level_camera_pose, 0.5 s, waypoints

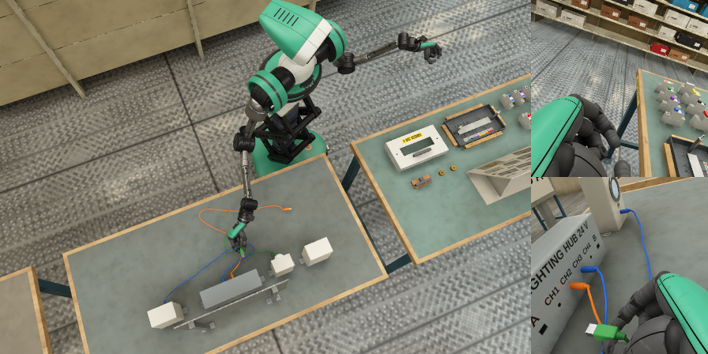R -130 1896 384, 28 61 -74, -93 0 -36, 3, tips 16 35 125, 16 60 125, 7 45 63, -10 43 56, -22 42 51. L 849 1694 1294, 58 57 -57, -71 2 -70, 6, tips 18 -32 106, 18 -62 108, 6 -43 74, -10 -40 66, -22 -39 60. Base. Camera 1948, -1 93 37, 100 1 0
R468974346528561426407500464003t500500500i500500500m500500500r500500500l500500500 L712923573558557443429502430006t500500500i500500500m500500500r500500500l500500500 B500500500

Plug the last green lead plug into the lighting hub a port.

R473975333529563428409495460000t501514495i503486495 Lm500500499l501500500
